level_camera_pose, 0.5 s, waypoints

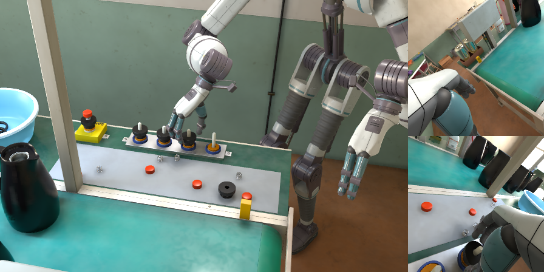R -25 925 1264, 1 100 0, -85 1 -52, 59, tips 21 19 153, 34 98 155, 9 98 155. L 394 742 860, 0 100 0, 51 0 86, 119, tips 21 14 152, 30 -130 154, 6 -130 154. Base. Camera 992, 2 59 80, 100 -3 0
R494731566501600500415501448059t500500500i500500500m500500500 L599685465500600500551500586119t500500500i500500500m500500500 B500500500

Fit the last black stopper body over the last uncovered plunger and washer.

R505722546
